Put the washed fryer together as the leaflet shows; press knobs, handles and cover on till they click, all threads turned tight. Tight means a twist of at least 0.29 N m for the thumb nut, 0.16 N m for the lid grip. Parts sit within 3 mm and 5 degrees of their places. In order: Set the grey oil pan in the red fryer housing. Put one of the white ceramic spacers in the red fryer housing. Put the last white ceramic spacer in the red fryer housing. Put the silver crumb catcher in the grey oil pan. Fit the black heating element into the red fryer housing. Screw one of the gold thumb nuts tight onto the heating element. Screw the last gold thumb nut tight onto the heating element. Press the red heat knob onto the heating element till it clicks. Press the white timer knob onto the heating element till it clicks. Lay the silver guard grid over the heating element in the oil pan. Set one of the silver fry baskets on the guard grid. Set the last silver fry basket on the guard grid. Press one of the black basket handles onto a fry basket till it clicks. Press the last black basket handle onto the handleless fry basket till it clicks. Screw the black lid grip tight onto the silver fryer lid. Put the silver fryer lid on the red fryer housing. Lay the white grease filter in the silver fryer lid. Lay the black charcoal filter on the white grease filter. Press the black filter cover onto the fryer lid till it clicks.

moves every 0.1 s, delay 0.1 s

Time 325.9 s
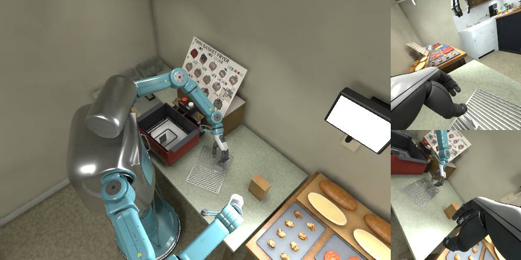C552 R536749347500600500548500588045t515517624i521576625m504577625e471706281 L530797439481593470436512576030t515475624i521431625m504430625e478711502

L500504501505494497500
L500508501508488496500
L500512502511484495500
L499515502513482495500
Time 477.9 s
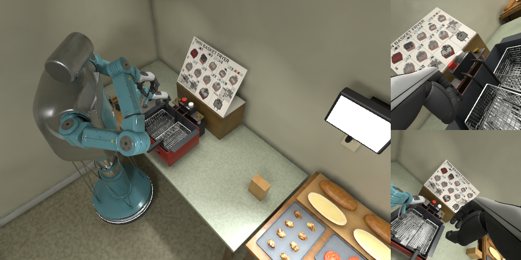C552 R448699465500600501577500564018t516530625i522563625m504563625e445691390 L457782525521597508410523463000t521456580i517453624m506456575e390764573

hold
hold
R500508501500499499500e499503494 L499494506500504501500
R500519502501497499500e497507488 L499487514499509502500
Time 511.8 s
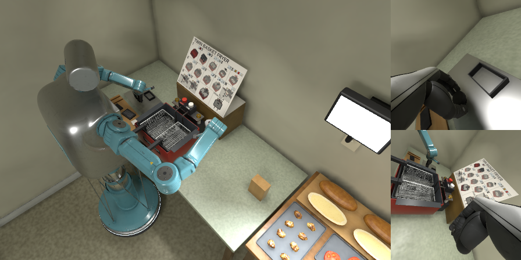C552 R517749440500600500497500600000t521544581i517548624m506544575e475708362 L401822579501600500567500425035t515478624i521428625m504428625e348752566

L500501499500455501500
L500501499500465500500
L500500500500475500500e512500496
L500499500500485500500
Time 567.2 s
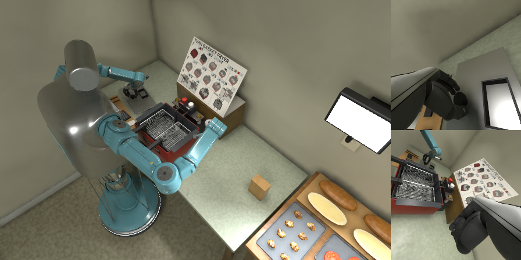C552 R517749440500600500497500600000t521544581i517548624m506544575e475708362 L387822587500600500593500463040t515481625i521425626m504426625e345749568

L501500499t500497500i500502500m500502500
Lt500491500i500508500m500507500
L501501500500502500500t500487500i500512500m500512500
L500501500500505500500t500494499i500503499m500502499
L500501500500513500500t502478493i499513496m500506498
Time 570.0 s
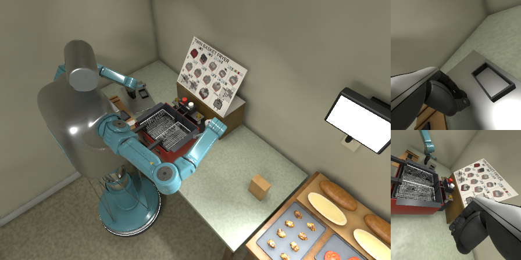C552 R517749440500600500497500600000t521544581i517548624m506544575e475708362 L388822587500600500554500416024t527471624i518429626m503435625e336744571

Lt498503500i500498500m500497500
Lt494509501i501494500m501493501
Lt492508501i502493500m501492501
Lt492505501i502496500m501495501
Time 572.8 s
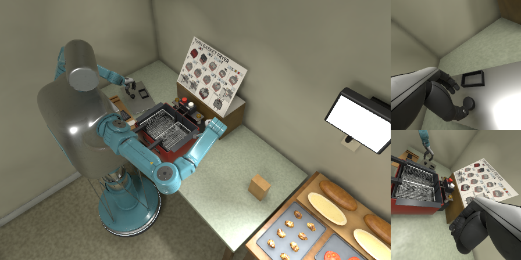C552 R517749440500600500497500600000t521544581i517548624m506544575e475708362 L388811587500600500455500410043t515482624i521424625m504423625e314728572

L500501501499527499500
L500502501499527499500
L500504501500527500500
L500507500500526500500
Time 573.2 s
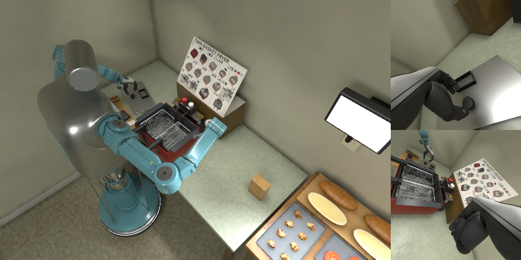C552 R517749440500600500497500600000t521544581i517548624m506544575e475708362 L388812587500600500424500435043t515482624i521424625m504423625e308724571

L500507500500519500500
L500503501500509500500
L500501500
hold
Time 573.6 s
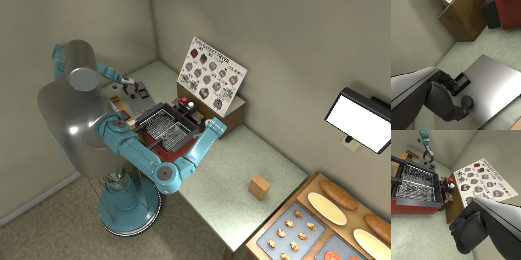C552 R517749440500600500497500600000t521544581i517548624m506544575e475708362 L388814588500600500411500454043t515482624i521424625m504423625e308723571

hold
L501503500
L501507499
L500514499e506505502
L500521500500499499500e509509502
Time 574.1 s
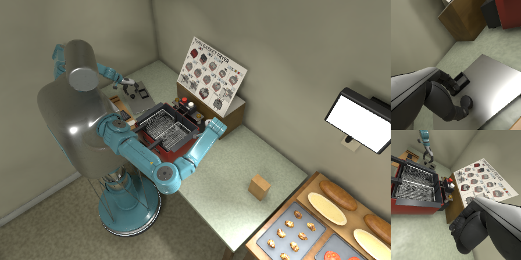C552 R517749440500600500497500600000t521544581i517548624m506544575e475708362 L388815587500600500411500454043t515482624i521424625m504423625e308724571

L500522500
L500519499
L500513500
hold
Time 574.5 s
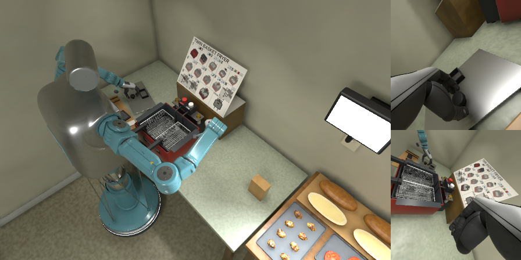C552 R517749440500600500497500600000t521544581i517548624m506544575e475708362 L388824587501600500412500453043t515482624i521424625m504423625e312728571

hold
hold
Lt500499500
Lt500495500i500505500m500504500
hold
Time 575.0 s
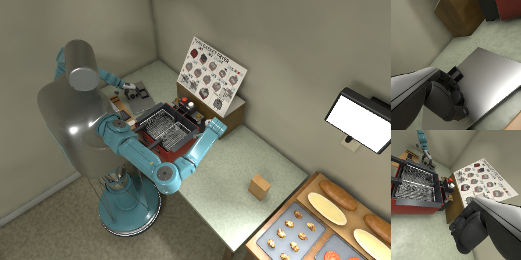C552 R517749440500600500497500600000t521544581i517548624m506544575e475708362 L388825587501600500412501453043t515482624i521424625m504423625e312729571

Lt500495500i500505500m500504500
Lt500496500i500505500m500504500
Lt500497500i500505500m500504500
Lt500497500i500505500m500504500
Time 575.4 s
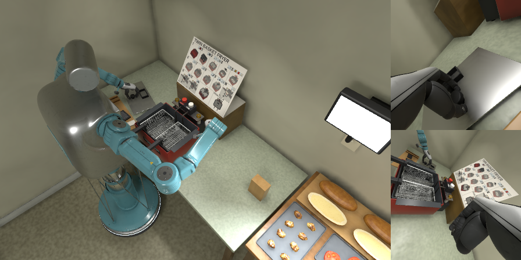C552 R517749440500600500497500600000t521544581i517548624m506544575e475708362 L388825587501600500412501453031t515476624i521431625m504429625e312729571

Lt500496500i500505500m500504500
Lt500501500i500505500m500504500
Li500501500m500504500
Lm500504501
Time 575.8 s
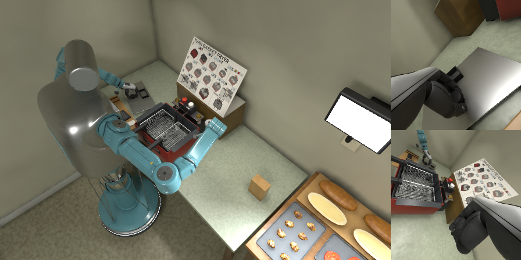C552 R517749440500600500497500600000t521544581i517548624m506544575e475708362 L388825587501600500412501453026t515476625i521435626m504434625e312729571

Li500499500m500504501
Lm500505500
Lm500506500
Lt500498500i500502499m500502499
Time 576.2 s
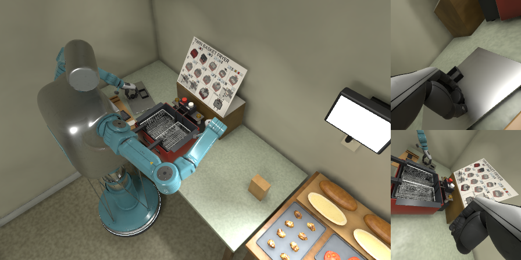C552 R517749440500600500497500600000t521544581i517548624m506544575e475708362 L388825587501600500412501453025t515477624i521434626m504438626e312729571

Lt501488498i499508498m500504498
Lt501484496i499511497m500505497
L500498500t501483496i499511497m500506497
L500496500t501484495i500511496m500506497
L500489500t501483495i500512496m500507497
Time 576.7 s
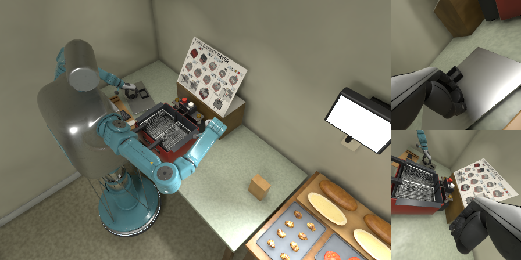C552 R517749440500600500497500600000t521544581i517548624m506544575e475708362 L388825587501600500412500453020t515473624i521437625m504440625e312729571

L500481500
L500474501t502483495i499513496
L501469500t502481495i498514496m501508497
L501475500t502478493i498516494m501509496
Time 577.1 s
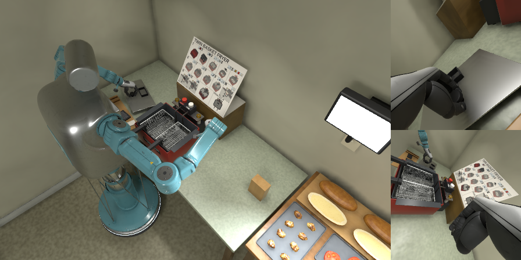C552 R517749440500600500497500600000t521544581i517548624m506544575e475708362 L388819587500600500412500453018t515472623i522437625m504440625e310725571

Lt502477493i499517494
L500497500m500509496
hold
hold
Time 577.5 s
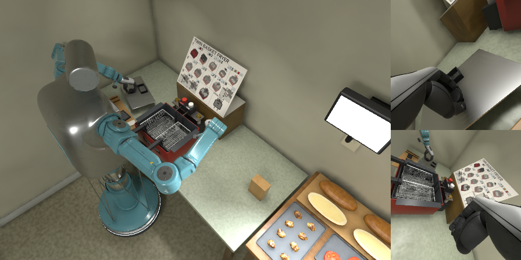C552 R517749440500600500497500600000t521544581i517548624m506544575e475708362 L388813587500600500412500453018t515472624i522438625m504440625e308722571

hold
B496496500
B486488500
B475478499
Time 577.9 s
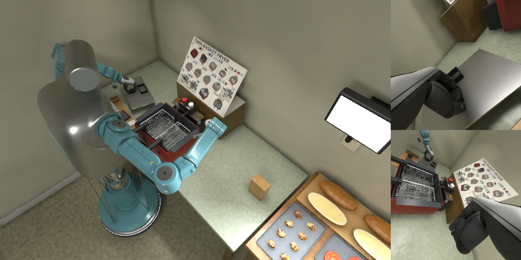C552 R517749440500600500497500600000t521544581i517548624m506544575e475708361 L388813587500600499412500453017t515472624i522438625m504440625e308722570

B465470499
B460465499
B459464499
B463467499
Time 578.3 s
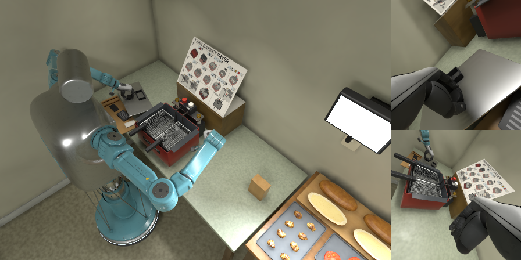C552 R515749421500600500498500600000t521544581i517548624m506544575e473708343 L386813568500600500412500453017t515472624i522438625m504440625e306722552

B471474499
B482484499
B493494499
hold
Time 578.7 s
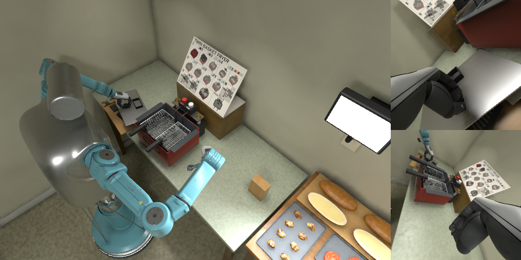C552 R513749402500600500498500600000t521544581i517548624m506544575e470708325 L384812550500600500412500453017t515472624i522438625m504440625e304722535

hold
hold
hold
hold
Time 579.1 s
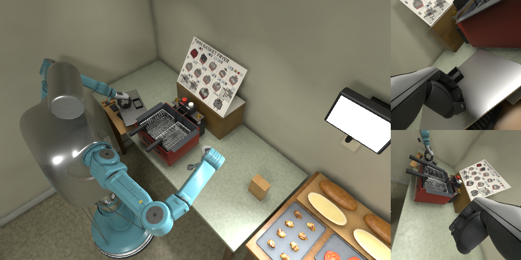C552 R513749403500600500498500600000t521544581i517548624m506544575e470708325 L385813551500600500412500453017t515472624i522438625m504440625e304722535

hold
L500495500
L500490499
L500481500
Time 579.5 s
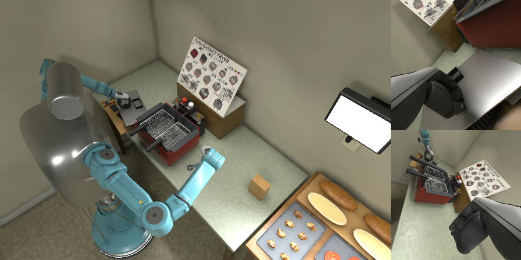C552 R513749403500600500498500600000t521544581i517548624m506544575e470708325 L385812551500600500412500453017t515472624i522438625m504440625e304722535

L501473500
L500463501t504477493i498517494m501508497
L500455501
L499448501
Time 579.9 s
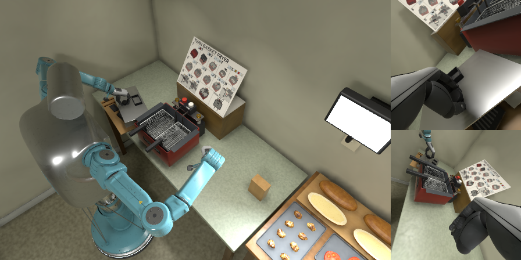C552 R513749403500600500498500600000t521544581i517548624m506544575e470708325 L385802551500600500412500453018t515472624i522438625m504440625e300718533

L500446499500499500500
L510450491500498499500
L522458480500498499500
L532469470500497499500
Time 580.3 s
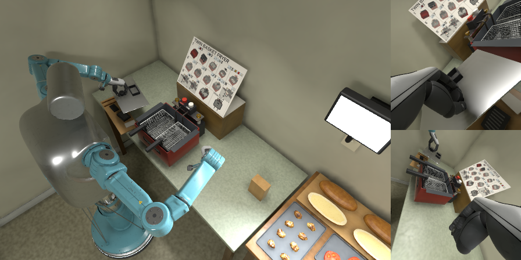C552 R512749403500600500498500600000t521544581i517548624m506544575e470708325 L386780549501600500412500452018t516471624i521437625m504440625e294712531

L537478465500496499500
L540483463501495498500t501478493i499518493e544504520
L540486462501494498500
L541489461500495498500
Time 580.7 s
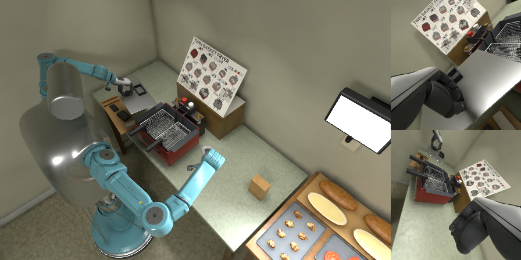C552 R513749403500600500498500600000t521544581i517548624m506544575e470708325 L400770536501600500415501447018t516471624i521437625m504440625e307714537

L541494461500495499500
L541497461500495498500
L541498461500495498500e569508500
L541499461501494498500e570506494
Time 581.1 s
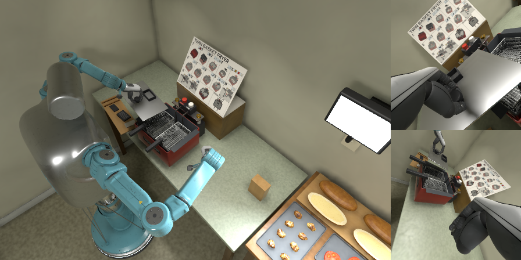C552 R513749403500600500498500600000t521544581i517548624m506544575e470708325 L418768519503600500420503441017t515471624i520437625m504440625e333717543

L541499461501495498500e569505487
L541500460500495498500
L540502461500495499500
L536508465501495499500
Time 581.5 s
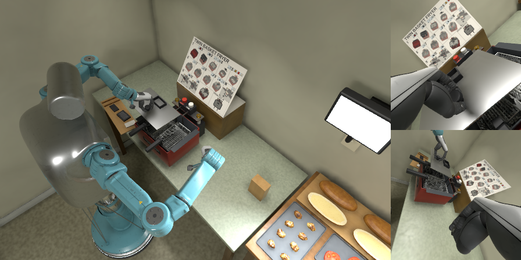C552 R513749403500600500498500600000t521544581i517548624m506544575e470708325 L435768503505600501425504434017t515471624i520437625m504440625e362720538

L531515470501496498500
L523518477501497498500e529511478
L517517483e520508483
L511511489500499499500e512506489
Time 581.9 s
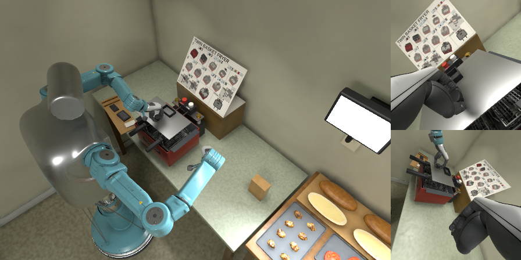C552 R513749403500600500498500600000t521544581i517548624m506544575e470708325 L449774490506600502429505429017t515471624i520437625m504440625e380726527

L506507493e507504493
L503502497
hold
hold
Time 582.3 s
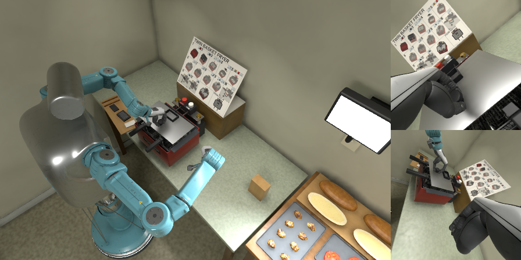C552 R513749403500600500498500600000t521544581i517548624m506544575e470708325 L452778486506600501430505429017t515471624i520437625m504440625e384728524

hold
hold
L501499502500501500500
L502500503500503500500
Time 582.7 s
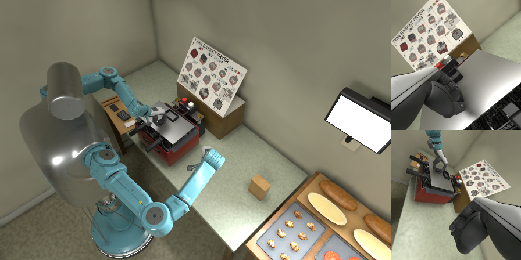C552 R513749403500600500498500600000t521544581i517548624m506544575e470708325 L452778486506600501430505429017t515471624i520437625m504440625e384728524

L501508502
L500516500
L499518499
L500514499
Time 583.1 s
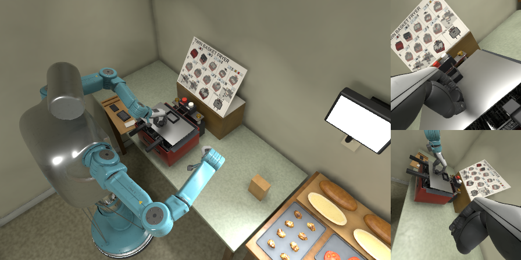C552 R513749403500600500498500600000t521544581i517548624m506544575e470708325 L452783487506600501428505431017t515471624i520437625m504440625e383729524

L499510498
L498507498
hold
Lt501478493i500518493
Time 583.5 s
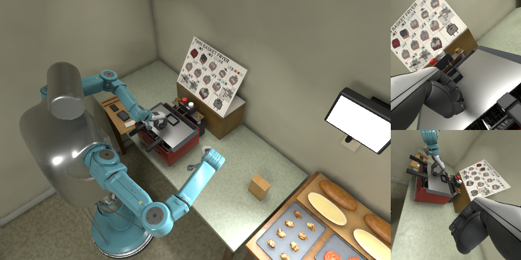C552 R513749403500600500498500600000t521544581i517548624m506544575e470708325 L452787486506600501428505431017t515471624i520437625m504440625e382733523

L500499500
hold
hold
L500500500500500500500t501484496i499513496m500505498
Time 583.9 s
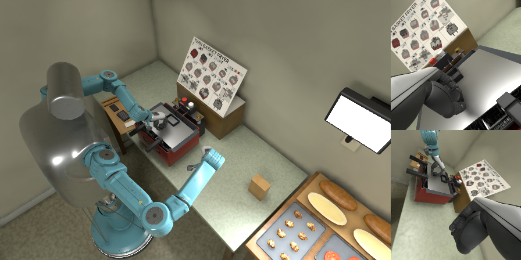C552 R513749403500600500498500600000t521544581i517548624m506544575e470708325 L452787486506600501428505431017t515471624i522438625m505440625e382733523

Lt500495499i500504499m500502499
Lt500501500i500499500m500499500
Lt500501500i500499500m500499500
Lt500502500i500499500m500498500
Lt500502500i500498500m500498500
Lt500506500i500494500m500492500
Lt500511500i499490499m500486499
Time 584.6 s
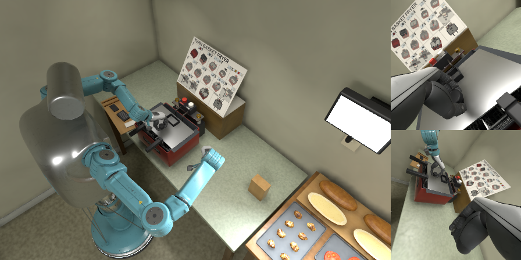C552 R513749403500600500498500600000t521544581i517548624m506544575e470708325 L452787486506600501428505431024t515474624i522434626m504437626e382733523

Lt500511500m500489499
Lt501510500i499496500m500495499
Lm500499500
hold
